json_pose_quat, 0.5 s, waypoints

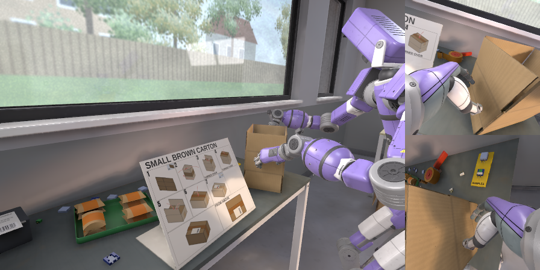R 490 -270 152, -27 87 -40, 69 -12 -72, 55, tips 15 12 124, 21 82 126, 4 82 126, -12 82 122. L 476 36 154, -1 -73 -68, -100 -1 2, 55, tips 15 -12 124, 21 -82 126, 4 -82 126, -12 -83 122. Base. Camera 464 1013 477, 30 -93 -22, -95 -32 2
{"right": {"position": [0.490, -0.270, 0.152], "rotation": [0.536, -0.742, -0.390, -0.101], "gripper": 0.055, "thumb": [0.015, 0.012, 0.124], "index": [0.021, 0.082, 0.126], "middle": [0.004, 0.082, 0.126], "ring": [-0.012, 0.082, 0.122]}, "left": {"position": [0.476, 0.036, 0.154], "rotation": [0.289, 0.655, -0.641, 0.277], "gripper": 0.055, "thumb": [0.015, -0.012, 0.124], "index": [0.021, -0.082, 0.126], "middle": [0.004, -0.082, 0.126], "ring": [-0.012, -0.083, 0.122]}, "base": [0.000, 0.000, 0.000]}

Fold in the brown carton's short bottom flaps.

{"right": {"position": [0.490, -0.273, 0.166], "rotation": [0.334, -0.688, -0.584, -0.271], "middle": [0.004, 0.081, 0.125]}, "left": {"position": [0.493, 0.039, 0.168], "rotation": [0.307, 0.664, -0.618, 0.289], "gripper": 0.056, "index": [0.022, -0.082, 0.126]}}
